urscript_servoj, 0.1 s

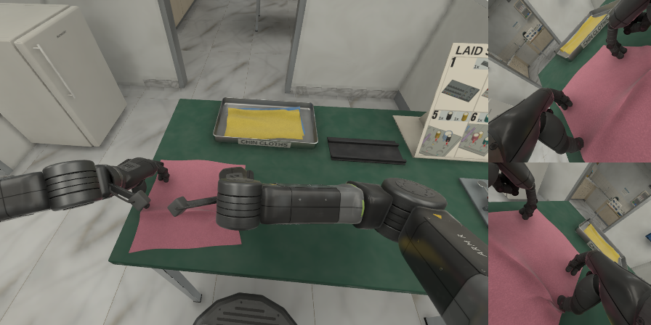R joints 62 10 -84 117 21 -101 80, 369 70 16, 6 -2 -100, 97 22 5, 49, tips 15 14 124, 23 78 125, 6 79 125, -10 41 66, -21 39 59. L joints 65 81 -85 137 35 -54 59, 372 271 19, 6 2 -100, -97 23 -5, 66, tips 15 -7 124, 24 -87 125, 6 -87 126, -10 -40 66, -21 -39 60. Torso joints 282. Base. Head 6 49. Camera 92 10 516, 62 6 -78, 10 -100 0
servoj([1.0761, 0.1712, -1.4640, 2.0452, 0.3707, -1.7680, 1.3897]) # right
rq_move(125) # right
set_thumb([0.015, 0.014, 0.124]) # right
set_index([0.023, 0.078, 0.125]) # right
set_middle([0.006, 0.079, 0.125]) # right
set_ring([-0.010, 0.041, 0.066]) # right
set_little([-0.021, 0.039, 0.059]) # right
servoj([1.1298, 1.4054, -1.4783, 2.3826, 0.6083, -0.9448, 1.0326]) # left
rq_move(81) # left
set_thumb([0.015, -0.007, 0.124]) # left
set_index([0.024, -0.087, 0.125]) # left
set_middle([0.006, -0.087, 0.126]) # left
set_ring([-0.010, -0.040, 0.066]) # left
set_little([-0.021, -0.039, 0.060]) # left
set_torso([0.282])
set_base([0.000, 0.000, 0.0000])
set_head([0.0983, 0.8502])

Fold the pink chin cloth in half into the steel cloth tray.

servoj([1.0705, 0.1738, -1.4756, 2.0475, 0.3602, -1.7642, 1.3935]) # right
rq_move(106) # right
set_thumb([0.015, 0.007, 0.124]) # right
set_index([0.023, 0.079, 0.125]) # right
set_ring([-0.010, 0.041, 0.065]) # right
servoj([1.1295, 1.4030, -1.4778, 2.3856, 0.6061, -0.9492, 1.0361]) # left
rq_move(80) # left
set_index([0.023, -0.087, 0.125]) # left
set_middle([0.006, -0.088, 0.126]) # left
set_ring([-0.010, -0.040, 0.065]) # left
set_base([0.000, 0.000, -0.0001])
set_head([0.1006, 0.8489])
